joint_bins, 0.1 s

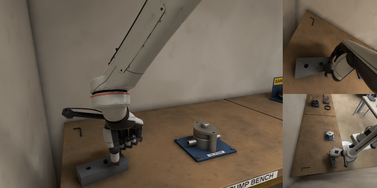R joints -27 21 118 -71 43 98, 595 159 33, 0 0 -100, 84 -55 0, 7, tips 24 47 155, 25 88 157, 9 61 106, -14 57 93, -31 56 85. Torso joints 518. Base. Camera 64 348 399, 85 -45 -26, -47 -88 -3

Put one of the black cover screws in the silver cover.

128 128 128 128 128 128 3 128 128 128 128 127 128 128 128 128 128 128 128 128 128 128 128 128 128 128
